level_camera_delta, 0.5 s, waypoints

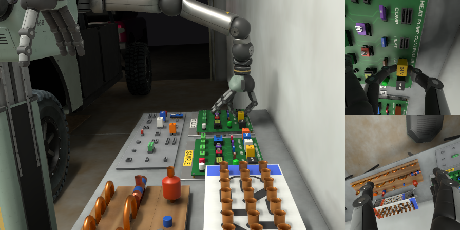R -254 75 787, 0 100 0, 37 0 93, 126, tips 0 -75 145, 23 74 147, 0 74 147, -23 74 147. L 233 395 1381, -4 100 0, 99 4 -9, 15, tips 0 16 143, 23 -103 129, 0 -17 145, -23 -104 128. Base. Camera 448, -2 27 96, 100 6 0

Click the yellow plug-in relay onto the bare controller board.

R502499501500500500500t500500500i500500500m500500500r500500500 L498494501500500501485t500480491i500500500m500534483r500501500 B500500500
